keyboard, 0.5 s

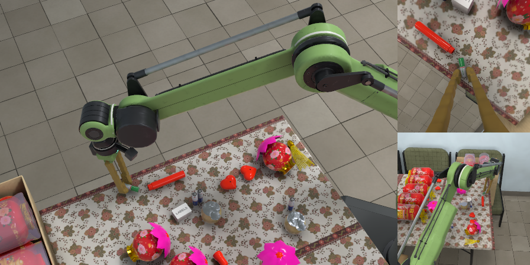R -221 1401 870, 16 98 -9, -28 -4 -96, 13. Camera 1430, -1 80 60, 100 1 0

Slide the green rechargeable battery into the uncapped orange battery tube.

> d10 r2 s10 q20 j5 x4
